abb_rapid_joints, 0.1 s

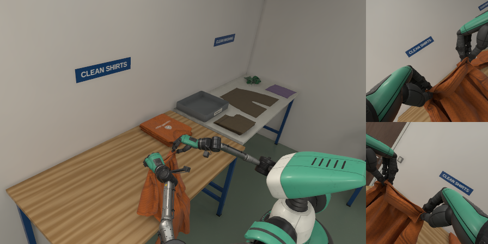R joints 65 34 -47 99 35 -47 34, 657 -51 1127, 54 31 -78, 73 29 62, 0, tips 17 39 125, 22 52 126, 7 48 126, -13 47 121, -27 49 109. L joints 96 52 -87 101 38 -31 60, 654 105 1126, 54 -29 -79, -75 27 -61, 0, tips 14 -38 125, 21 -52 126, 3 -50 125, -13 -47 121, -28 -49 109. Torso joints 272. Base. Camera -8 829 1964, 50 -70 -51, -76 -64 11
T_ROB_R: MoveAbsJ [65.2,34.1,-47.3,98.6,34.6,-46.7,34.1], vmax, fine, tool0;
T_ROB_R: g_MoveTo 0.0;
T_ROB_R: Set_thumb [16.6,39.3,124.9];
T_ROB_R: Set_index [22.4,51.6,126.1];
T_ROB_R: Set_middle [6.9,47.9,125.7];
T_ROB_R: Set_ring [-12.6,47.1,121.4];
T_ROB_R: Set_little [-27.2,49.3,109.4];
T_ROB_L: MoveAbsJ [95.9,51.8,-86.8,101.2,38.3,-31.4,59.6], vmax, fine, tool0;
T_ROB_L: g_MoveTo 0.0;
T_ROB_L: Set_thumb [14.2,-38.2,124.5];
T_ROB_L: Set_index [21.4,-52.3,126.3];
T_ROB_L: Set_middle [2.8,-50.4,125.4];
T_ROB_L: Set_ring [-12.7,-47.1,121.4];
T_ROB_L: Set_little [-28.0,-48.8,109.3];
Set_torso [272.4];
Set_base [0.0,0.0,0.0];

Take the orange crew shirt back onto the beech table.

T_ROB_R: MoveAbsJ [65.8,32.3,-48.3,93.6,35.6,-44.3,31.8], vmax, fine, tool0;
T_ROB_R: g_MoveTo 0.3;
T_ROB_R: Set_thumb [18.8,71.9,109.1];
T_ROB_R: Set_index [18.6,30.4,115.9];
T_ROB_R: Set_middle [5.3,39.3,120.8];
T_ROB_R: Set_ring [-12.6,47.3,121.1];
T_ROB_R: Set_little [-27.1,50.1,109.4];
T_ROB_L: MoveAbsJ [95.5,49.1,-88.0,96.0,40.5,-29.1,57.2], vmax, fine, tool0;
T_ROB_L: Set_thumb [18.9,-70.8,108.6];
T_ROB_L: Set_index [19.0,-31.1,116.5];
T_ROB_L: Set_middle [4.3,-42.3,121.1];
T_ROB_L: Set_ring [-12.4,-46.5,122.0];
T_ROB_L: Set_little [-28.0,-48.7,109.3];
Set_base [-0.2,0.2,0.0];
